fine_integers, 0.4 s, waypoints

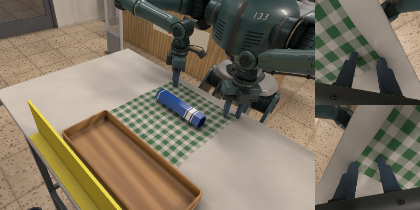R 273 -127 13, 1 0 -100, 71 71 1, 33. L 272 136 13, 0 0 -100, -71 71 0, 33. Base. Camera 880 354 498, -57 -53 -62, -72 69 7
27317,-12652,1318,11973,28990,53,3344,27220,13562,1316,-12046,28969,22,3269,0,0,0

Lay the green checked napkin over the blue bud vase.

28145,-11805,1117,11984,29047,112,1446,28025,12735,1122,-12067,29058,-50,1299,-5,-17,0
